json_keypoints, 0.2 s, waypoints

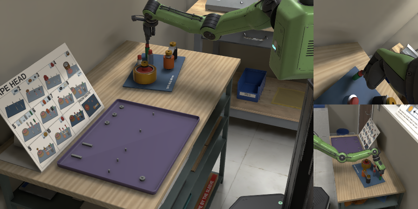R 514 -655 96, 0 0 -100, 1 -100 0, 0, tips 21 44 80, 17 48 124, 6 44 74, -10 40 66. Base. Camera 609 1204 918, -6 -84 -54, -100 8 -2
{"arm": {"points": [514.3, -654.8, 215.6, 513.9, -644.7, 95.6, 514.1, -664.7, 95.6], "thumb": [21.0, 44.3, 80.3], "index": [17.2, 47.7, 124.5], "middle": [6.1, 43.6, 74.3], "ring": [-10.1, 39.9, 66.0]}, "base": [0.0, 0.0, 0.000]}

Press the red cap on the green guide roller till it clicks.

{"arm": {"points": [513.2, -652.9, 208.6, 512.5, -642.8, 88.6, 512.9, -662.8, 88.6], "thumb": [21.2, 44.6, 80.7], "index": [17.0, 47.3, 124.7], "middle": [6.0, 43.4, 74.4], "ring": [-10.1, 39.9, 65.8]}}
